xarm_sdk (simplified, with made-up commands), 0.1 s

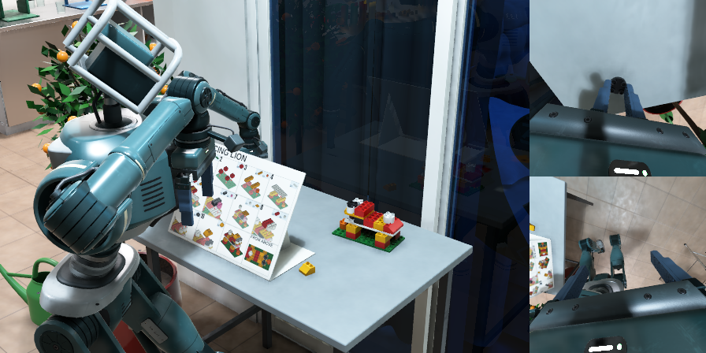R 279 -198 436, 0 0 -100, 1 -100 0, 110. L 125 754 54, 1 0 -100, -86 -51 -1, 24. Base. Camera 669 -1255 988, -22 89 -41, 97 23 -3
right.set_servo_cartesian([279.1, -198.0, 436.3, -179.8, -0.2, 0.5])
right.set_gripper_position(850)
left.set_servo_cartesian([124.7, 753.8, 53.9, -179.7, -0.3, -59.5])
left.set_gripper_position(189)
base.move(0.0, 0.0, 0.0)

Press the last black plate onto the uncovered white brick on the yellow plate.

right.set_servo_cartesian([279.2, -197.9, 436.2, -179.8, -0.2, 0.5])
left.set_servo_cartesian([125.1, 754.0, 54.5, -179.8, -0.3, -59.5])
left.set_gripper_position(3)
base.move(0.3, 0.0, 0.0)
